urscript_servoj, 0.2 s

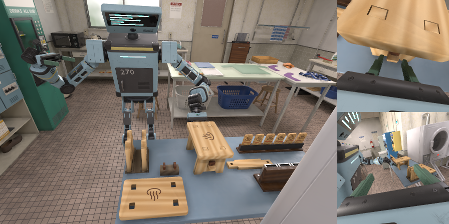R joints 27 45 41 119 -48 88 -35, 332 -346 431, 28 96 -7, 96 -28 5, 110. L joints 31 55 -24 109 -151 56 37, 540 393 80, 71 2 -70, 2 -100 -1, 50. Torso joints 471. Base. Camera 1284 122 676, -85 10 -51, 9 100 4
servoj([0.4725, 0.7884, 0.7118, 2.0777, -0.8382, 1.5328, -0.6097]) # right
rq_move(0) # right
servoj([0.5464, 0.9587, -0.4191, 1.9022, -2.6269, 0.9823, 0.6525]) # left
rq_move(140) # left
set_torso([0.471])
set_base([0.000, 0.000, 0.0000])

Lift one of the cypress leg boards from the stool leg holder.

servoj([0.5664, 0.9298, -0.4359, 1.8553, -2.6352, 0.9645, 0.6325]) # left
rq_move(145) # left
